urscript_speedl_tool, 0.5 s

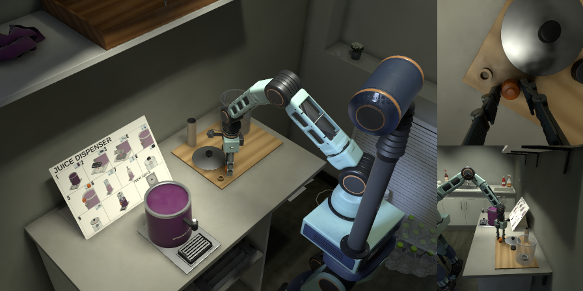R 69 1404 1387, -1 100 -1, -7 1 100, 43. Base. Camera 2245, 1 68 73, 100 -2 0

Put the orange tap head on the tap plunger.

speedl(in_tool([0.001, 0.000, -0.012, 0.00, 0.00, 0.00]), a=5)
rq_move(203)
set_base([0.000, 0.000, 0.000])
